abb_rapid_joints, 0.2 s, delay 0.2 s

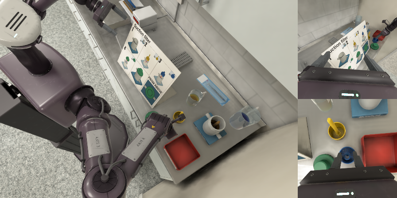R joints 41 132 -64 139 -40 -3 -54, 298 -462 70, 35 -12 -93, -31 -95 0, 35. L joints 74 58 -42 121 -65 14 -91, 473 56 312, 32 -78 -54, -93 -35 -4, 110. Torso joints 735. Base. Camera 39 -499 900, 34 25 -91, 66 -75 4
T_ROB_R: MoveAbsJ [41.1,131.9,-64.3,138.8,-40.4,-3.2,-53.7], vmax, fine, tool0;
T_ROB_R: g_MoveTo 35.5;
T_ROB_L: MoveAbsJ [74.4,57.7,-42.4,121.1,-65.3,13.9,-90.7], vmax, fine, tool0;
T_ROB_L: g_MoveTo 110.0;
Set_torso [734.5];
Set_base [0.0,0.0,0.0];

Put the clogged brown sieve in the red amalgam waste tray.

T_ROB_R: MoveAbsJ [38.2,129.3,-50.2,128.9,-49.7,6.5,-49.6], vmax, fine, tool0;
T_ROB_L: MoveAbsJ [74.5,57.5,-42.6,120.8,-65.3,13.9,-90.8], vmax, fine, tool0;
Set_base [-0.3,0.0,0.0];
